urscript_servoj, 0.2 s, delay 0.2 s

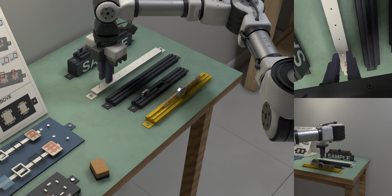R joints 62 96 -87 97 96 -92 -42, 753 -127 859, 0 -1 -100, -97 24 0, 14. Torso joints 547. Camera 227 855 1688, 29 -72 -63, -90 -42 7
servoj([1.0876, 1.6734, -1.5234, 1.6901, 1.6675, -1.6112, -0.7251])
rq_move(222)
set_torso([0.547])

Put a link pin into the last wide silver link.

servoj([1.0858, 1.6599, -1.5341, 1.6895, 1.6533, -1.6015, -0.7253])
